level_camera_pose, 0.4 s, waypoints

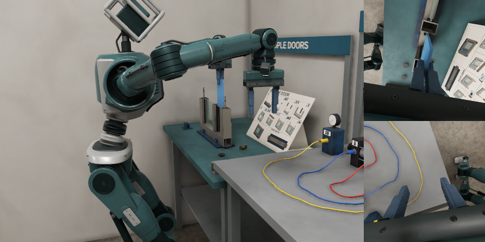R 236 214 1037, 0 100 0, -100 0 -6, 59. L 188 217 1789, 0 100 1, 97 0 25, 4. Base. Camera 546, -1 22 97, 100 4 0
R559553509500600500400500494059 L547554697500600501597500525004 B500500500

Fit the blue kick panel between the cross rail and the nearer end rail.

L547574697500600501597500525000
